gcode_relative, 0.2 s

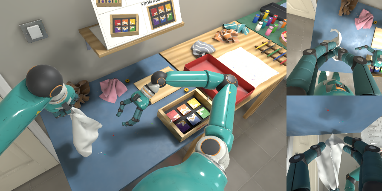R 443 -65 135, -1 80 -60, -100 -1 1, 40, tips 0 -29 146, 12 29 147, -12 29 147. L 467 123 335, 37 -9 -93, 14 -98 15, 0, tips 0 5 145, 12 -3 146, -12 -5 147. Base. Camera 33 137 862, 50 -38 -78, -56 -82 3

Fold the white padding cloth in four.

T1 G91 G1 X8.7 Y23.0 Z4.8 A2.2 B0.1 C-0.4 S26.6
T1 M100 (thumb) 0.0 6.3 -2.0
T1 M100 (index) 0.0 -4.3 -1.1
T1 M100 (middle) 0.0 -4.3 -1.1
T2 G91 G1 X0.0 Y0.0 Z0.0 A0.0 B0.0 C0.0 S0.3
